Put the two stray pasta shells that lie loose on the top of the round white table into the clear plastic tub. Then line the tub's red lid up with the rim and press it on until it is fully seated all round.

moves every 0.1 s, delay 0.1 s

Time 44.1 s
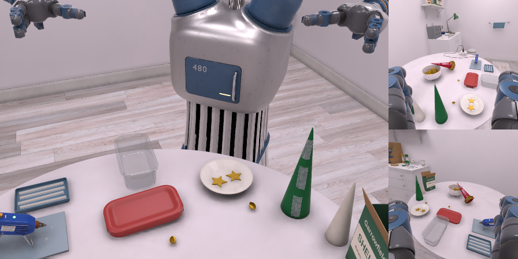C535 R418563458562507422422499438114t500428616i515570617m485570617e421503539 L576561434423507436436499577115t500572616i515429617m485429617e612482486

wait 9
L498501499501500500500i500501500m500501500
L490505490507498498500t500495500i500506500m500506500
L480510480513495496500t500488500i500512500m500512500
L475513476516494495500t500488500i500511500m500511500
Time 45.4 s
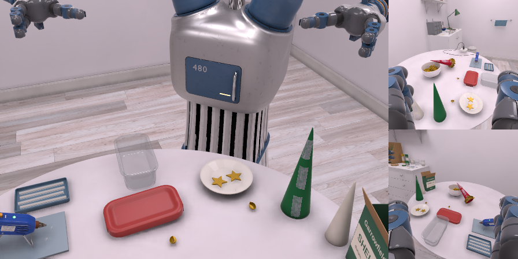C535 R418563458562507422422499438114t500428616i515570617m485570617e421503539 L572563429426515435433493574109t500567617i515435618m485435618e609480486

L475514476517493495500t500490499i500511499m500511499
L477513477517492495500t500490499i500511499m500511499
L478512477516492494500t500489500i500511500m500511500
L478511478516492494500t500488498i500512497m500512497
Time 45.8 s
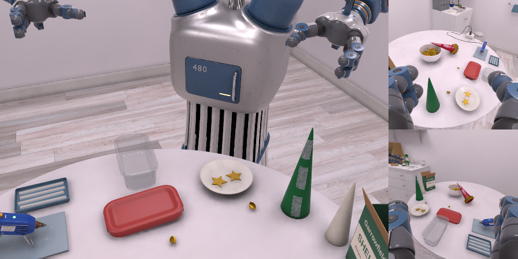C535 R418564458562507422422499438114t500428616i515570617m485570617e421503539 L561569419435537434425481564083t500554616i515449617m485449617e604478485

L478511479516492495500t500488496i500512495m500512495
L479511480516492495500t500488494i500513493m500513493
L480511480517492494500t500487493i500513494m500513494
L481509481516492494500t500488495i500512496m500512496
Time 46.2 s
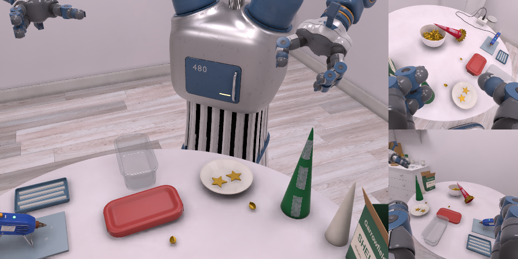C535 R418564458562507422422499438114t500428616i515570617m485570617e421503539 L552574409446558439417473548054t500540611i515463611m485463611e599478481

L481509482516493494500t500489497i500512498m500512498
L482509483516492494500t500490499i500511499m500511499
L484509483515492493500t500494500i500505500m500505500
L484509484515492493500t500495500i500505500m500505500
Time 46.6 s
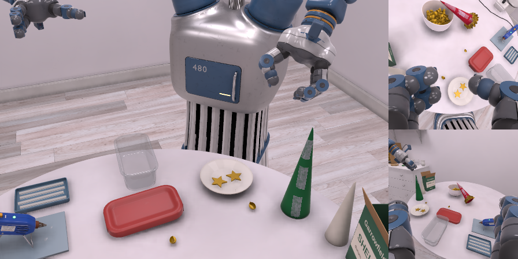C535 R418564458562507422422499438114t500428616i515570617m485570617e421503539 L544578401458576450410471531031t500528608i515475609m485475609e594481474

L485511484515492493500t500498499i500501499m500501499
L487513486515492493500t500495497i500505498m500505498
L489516488515492493500t500498499i500501499m500501499
L491518491515492492500t500495498i500504499m500504499e481518476
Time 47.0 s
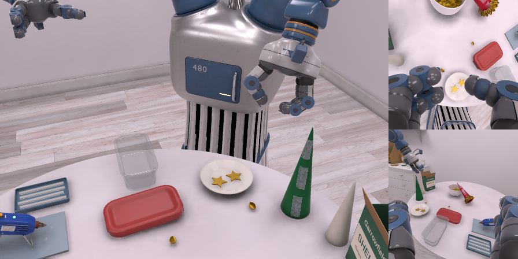C535 R418564458562507422422499438114t500428616i515570617m485570617e421503539 L538584395472589465404475513024t500524607i515478608m485478608e591489463

L493520494514492492500t500493496i500506497m500506497
L495521497514492492500t500501501i500499501m500499501
L498522498514492491500t500499500i500501500m500501500
L500522499514492491500t500503503i500497502m500497502
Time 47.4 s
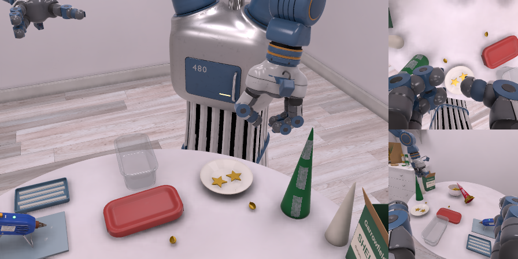C535 R418564458562507422422499438114t500428616i515570617m485570617e421503539 L535594393487598483401486497019t500522606i515480608m485480608e582498453

L499522500513492491500
L500528500510494492500
L500535500507495494500
L501543500504497497500
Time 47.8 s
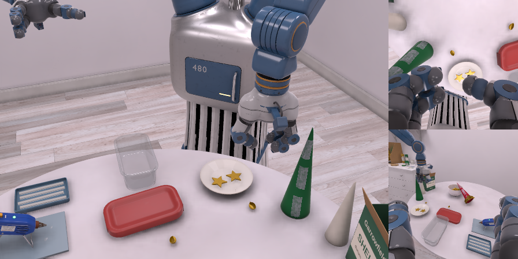C535 R418564458562507422422499438114t500428616i515570617m485570617e421503539 L535606393499600499401499486022t500523608i515478609m485478609e574509445

L500549500
L500552500e490531488
L500550500
L500544500
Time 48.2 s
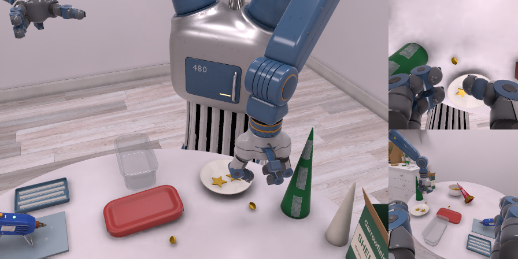C535 R418564458562507422422499438114t500428616i515570617m485570617e421503539 L535629392500600500401500485022t500523608i515478609m485478609e570524439

L501536501
L501521501
hold
hold
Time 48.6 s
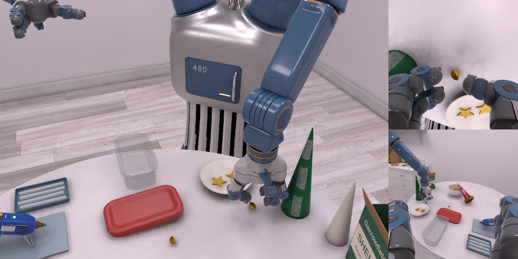C535 R418564458562507422422499438114t500428616i515570617m485570617e421503539 L535639393500600500401500485022t500523608i515478609m485478609e569531437

hold
hold
hold
L499510501500501500500
L498521502
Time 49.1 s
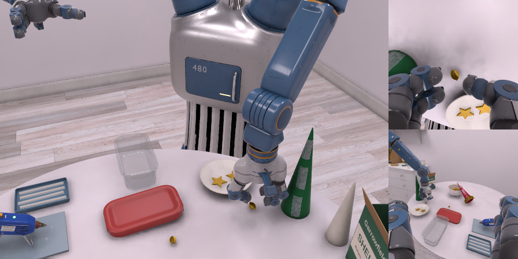C535 R418564458562507422422499438114t500428616i515570617m485570617e421503539 L535640393500600500401500486022t500523608i515478609m485478609e569532437

L499521502500501500500
L500515501
L501508501
hold
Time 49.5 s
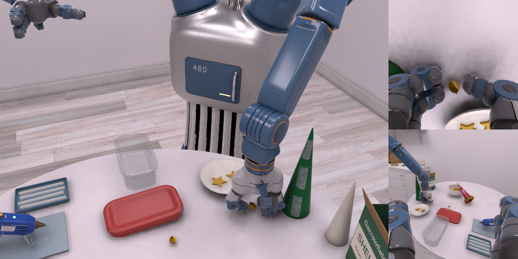C535 R418564458562507422422499438114t500428616i515570617m485570617e421503539 L535648393500600500401500487022t500523607i515478609m485478609e568538436

hold
Lt500498500i500502500m500502500
L500500500t500496500i500505500m500505500
Lt500496500
Lt500496500i500505500m500505500
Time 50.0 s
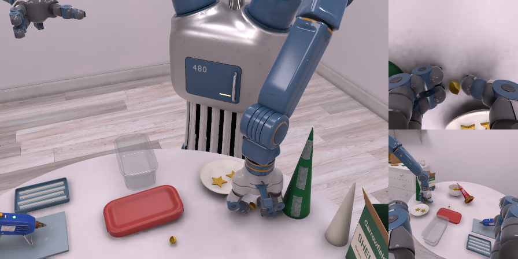C535 R418564458562507422422499438114t500428616i515570617m485570617e421503539 L535648393500600500401500487017t500520607i515481609m485481609e568538436

Lt500496500i500505500m500505500
Lt500496500i500505500m500505500
Lt500496500i500506501m500506501
Lt500496501i500506503m500506503
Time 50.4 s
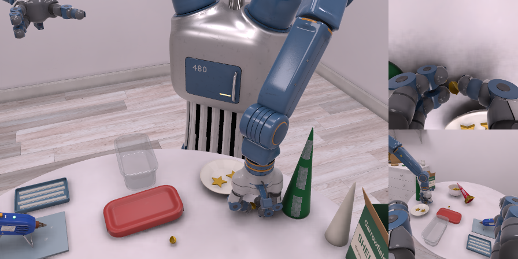C535 R418564458562507422422499438114t500428616i515570617m485570617e421503539 L535648393500600500401500487007t500516607i515486610m485486610e568538436

Lt500496501i500506502m500507502
Lt500501500i500506500m500500498
Lt500499498i500501498m500502498
Lt500497497i500501497m501502497
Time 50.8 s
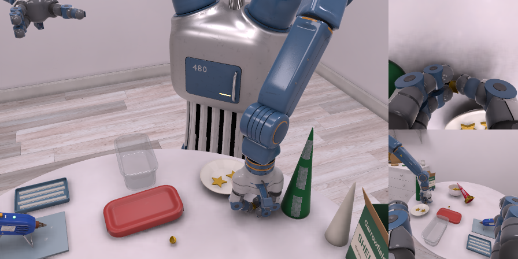C535 R418564458562507422422499438114t500428616i515570617m485570617e421503539 L535647393500600500401500487003t500515608i515492611m484488611e568538436

hold
Lm501503499
Lt500498499i500499500
hold
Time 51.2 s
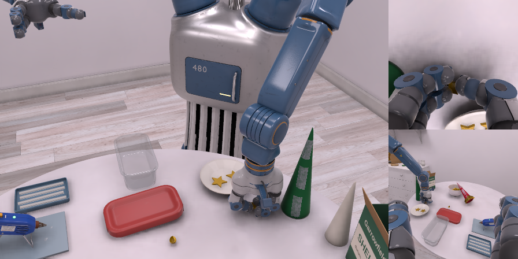C535 R418564458562507422422499438114t500428616i515570617m485570617e421503539 L535647393500600500401500487002t500514607i515492609m484488611e568538436

hold
L500493500
L500485500499501500500
L499477501496504502500
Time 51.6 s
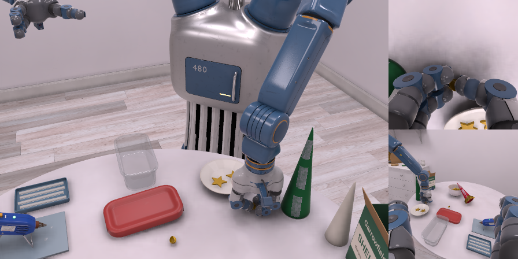C535 R418564458562507422422499438114t500428616i515570617m485570617e421503539 L535644393500600499401500487000t500513607i515491609m485490611e568535437

L497473502494508504500i500500501e506469506
L493475505492511505500t500499501i500501502m500501501
L493485504494508503500t500497501i500503501m500503500
Lt500496501m500503500
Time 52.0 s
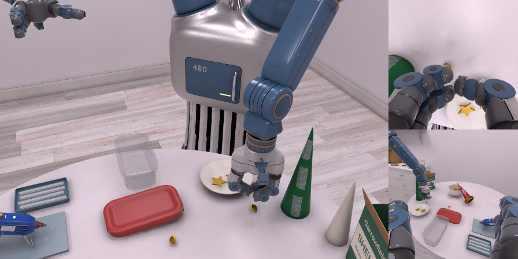C535 R418564458562507422422499438114t500428616i515570617m485570617e421503539 L532635394494599490400494500000t500512607i515491611m485491611e570523439

L500500500t500501500i500500501m500500501
L500500500t500499499i500501500m500501500
L504498497501499498500t500502499i500498500m500498500
L509497491502498495500t500507501i500492500m500492500
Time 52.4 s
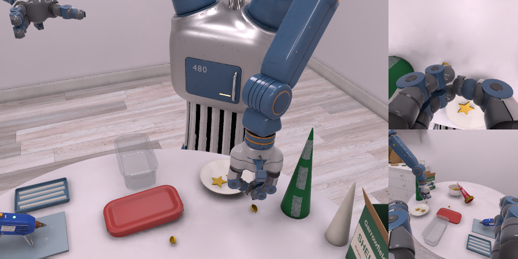C535 R418564458562507422422499438114t500428616i515570617m485570617e421503539 L533634394495599490400495500000t500511607i515493611m485492611e570523439

L509504491502498495500t500512501i500487500m500487499
L505513495502499496500t500511501i500487499m500487500
L502512498m500490499
L501505500t500504500m500495499
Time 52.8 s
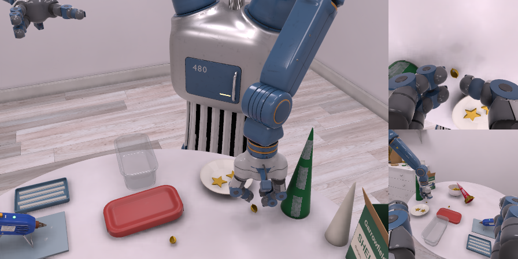C535 R418564458562507422422499438114t500428616i515570617m485570617e421503539 L535638391501600493400501498018t500521608i515481610m485481610e568529438

hold
Lm500499500
L500500500
L499508501500501499500
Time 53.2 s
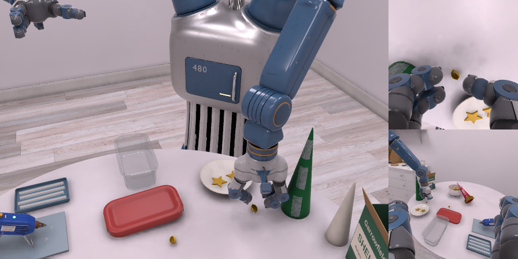C535 R418564458562507422422499438114t500428616i515570617m485570617e421503539 L536638391501600493400501498022t500523608i515478610m485479609e568529438

L499518501501503498500
L499520500501503498500
L500517500501503498500
L500510501
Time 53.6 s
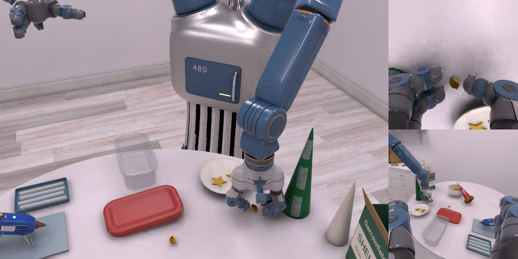C535 R418564458562507422422499438114t500428616i515570617m485570617e421503539 L535646391504600495400504502022t500523608i515478610m485479609e566536436

hold
hold
Lt500499500i500502499m500501500
Lt500495500i500506499m500505500
hold
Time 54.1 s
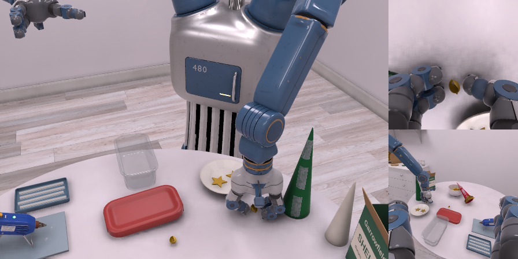C535 R418564458562507422422499438114t500428616i515570617m485570617e421503539 L535647391504600494400504503020t500522608i515480609m485479609e565536436

Lt500495500i500505500m500505500
Lt500495500i500505500m500505500
Lt500495500i500505501m500506500
Lt500495500i500506502m500506502
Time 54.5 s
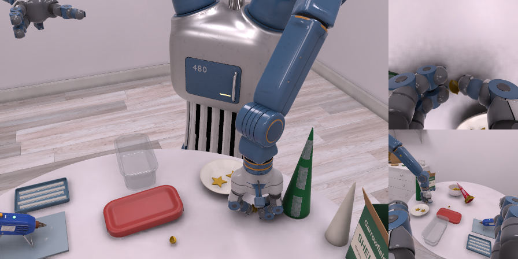C535 R418564458562507422422499438114t500428616i515570617m485570617e421503539 L535647391504600494400504503008t500516608i515485610m485485610e565536436

Lt500495500i500507502m500507502
Lt500500499i500507500m500501499
Lt500499499i500501499m500502498
L500501500t500498498i500501498m501503497
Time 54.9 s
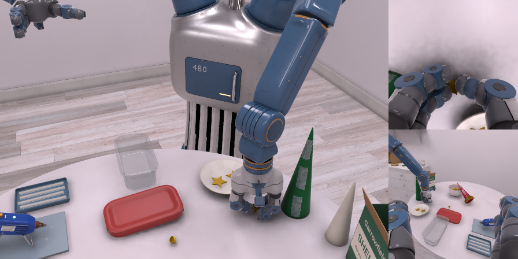C535 R418564458562507422422499438114t500428616i515570617m485570617e421503539 L535647391504600494400504503003t500514608i515492611m484487611e565536436

hold
hold
hold
L500493500
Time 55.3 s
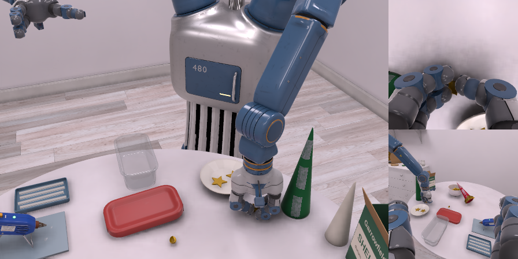C535 R418564458562507422422499438114t500428616i515570617m485570617e421503539 L535647391504600494400504503002t500514608i515491610m484488611e565537436

L500484500499501500500
L499476501497504502500
L496473503494508504500
L491473505492511504500
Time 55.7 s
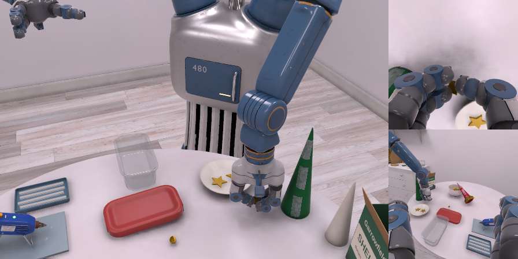C535 R418564458562507422422499438114t500428616i515570617m485570617e421503539 L534638392501599489400502509002t500514608i515491610m484487611e568527438

L484476508490512504500e492467510
L478483511489513504500e481471511
L473489514490514504500e470476512
L473494514491513503500e461481514
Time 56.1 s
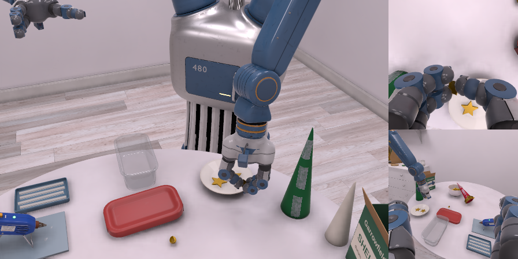C535 R418564458562507422422499438114t500428616i515570617m485570617e421503539 L525630396491596475404499529002t500514608i515491610m484487611e560515443

L474497513492512502500e447485519
L474500515493512501500
L471497516494513499500
L468494515493514498500
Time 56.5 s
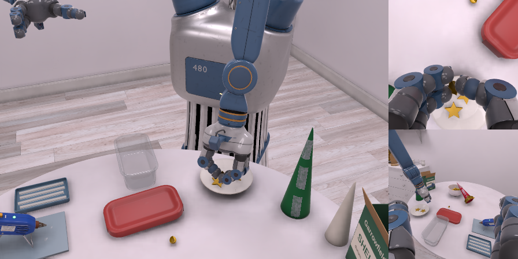C535 R418564458562507422422499438114t500428616i515570617m485570617e421503539 L513630403484593467412501547002t500514608i515491610m484487611e531510455

L466494515494515496500
L463495517496516495500
L466498518499515494500e506495498
L469499516501514493500e534495475
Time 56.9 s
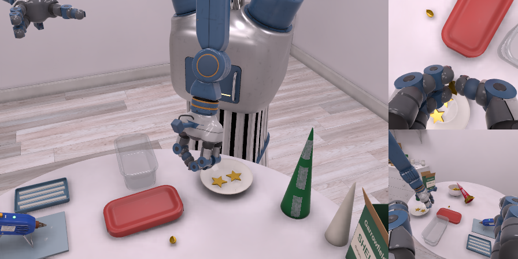C535 R418564458562507422422499438114t500428616i515570617m485570617e421503539 L498628410483592466425510566002t500514608i515491610m484487611e520510463

L469496512502514493500e545503465
L468495513504514493500e538513468
L468495515507514492500
L469496515509514492500
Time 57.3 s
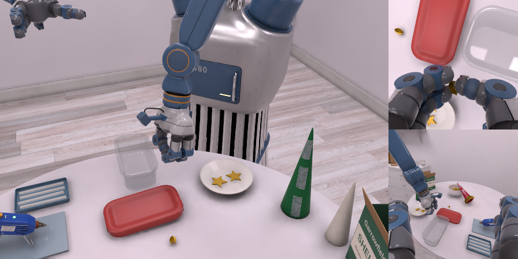C535 R418563458562507422422499438114t500428616i515570617m485570617e421503539 L484626416487596475442513580002t500514608i515491610m484487611e535514451

L470497515510514492500
L471497514510513492500
L472497514510513492500
L472497514511513493500
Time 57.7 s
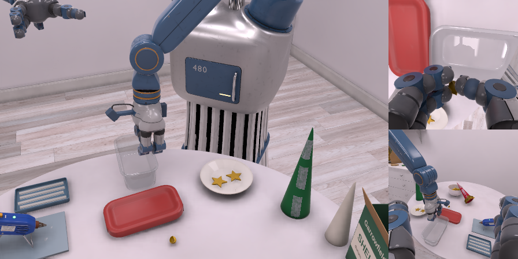C535 R418564458562507422422499438114t500428616i515570617m485570617e421503539 L471625422496600492461506592002t500514608i515491610m484487611e532526448

L479498511509510495500
L491500505504505498500
hold
hold
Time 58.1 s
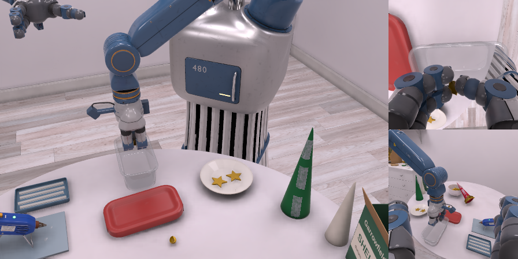C535 R418564458562507422422499438114t500428616i515570617m485570617e421503539 L465625424500600500470500595002t500514608i515491610m484487611e528532449

Lm502504498
L500507503
L499521506
L499531507
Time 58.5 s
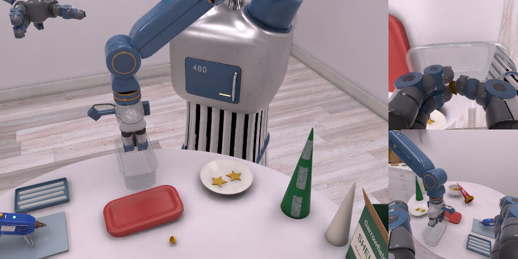C535 R418564458562507422422499438114t500428616i515570617m485570617e421503539 L465629426500600500470500595002t500514608i515491610m484488611e527534449

L500532504
L500528501500500500500
L500523500e493517503
L500516500t500499500m501502499
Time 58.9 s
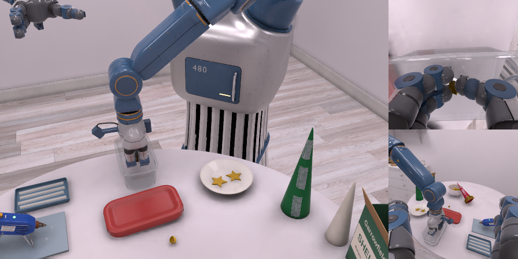C535 R418564458562507422422499438114t500428616i515570617m485570617e421503539 L465642427500600500470500595002t500514608i515491610m484488611e524543449

Lt500501500m500501500
Li500498499m500498499
Lt500502499i500497498m500497498
Lt500502500i500496499m500496499
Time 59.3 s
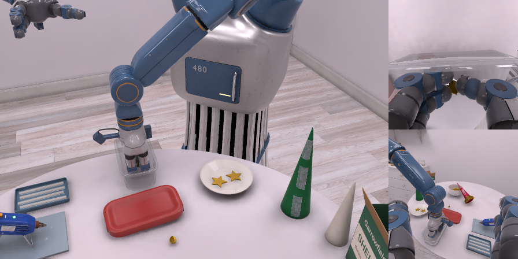C535 R418564458562507422422499438114t500428616i515570617m485570617e421503539 L465643427500600500470500595004t500515608i515491609m484486611e524545450

Lt500503500i500496499m500496499
Lt500505500i500493500m501495499
Lt500504500i500493501
hold
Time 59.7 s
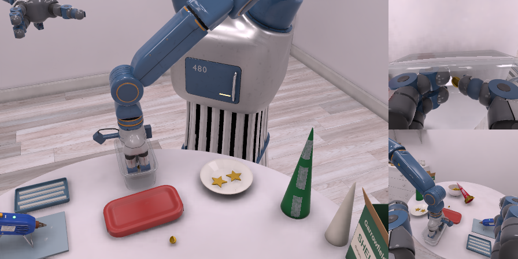C535 R418564458562507422422499438114t500428616i515570617m485570617e421503539 L465643427500600500470500595013t500519608i515485608m485482609e524544450

Lm500499500
hold
hold
L500483500
L501466499500501500500
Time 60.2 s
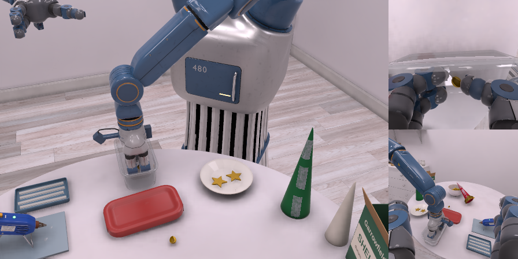C535 R418564458562507422422499438114t500428616i515570617m485570617e421503539 L465643427500600500470500595016t500520608i515482609m485481609e524542449

L503459495499503500500
L506463490498506500500t500503500i500497500m500497500
L509474482496511500500i500496500
L511487475495515499500i500497500
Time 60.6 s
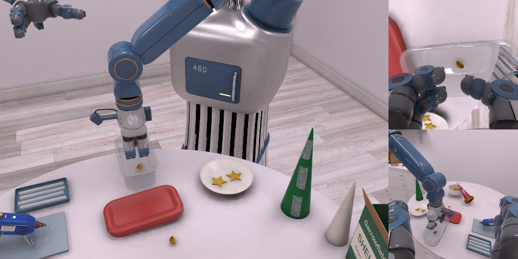C535 R418564458562507422422499438114t500428616i515570617m485570617e421503539 L467626423500600497476502597019t500522608i515481609m485480609e529532448

L513497472495517499500
L514501471495517499500
L514503471494517499500
L514504471494517498500
